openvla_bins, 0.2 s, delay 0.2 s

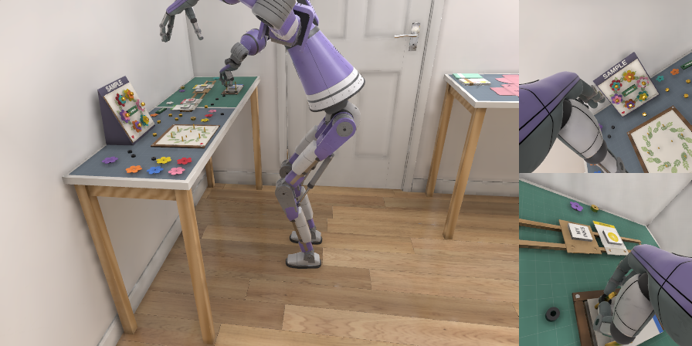R -175 -463 1938, 2 87 49, -67 -35 65, 4, tips 18 33 107, 18 59 108, 7 44 65, -10 42 58. L -256 -459 1215, 5 88 48, 99 3 -17, 96, tips 15 12 123, 21 -106 124, 4 -106 125, -13 -107 122. Base. Camera 1346, -5 -88 -48

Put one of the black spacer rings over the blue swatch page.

128 132 130 128 128 128 0 128 128 128 128 128 128 128 128 128 128 128 128 128 128 128 128 128 128 255 128 128 128 128 128 128 128 128 128 128 128 128 128 128 128
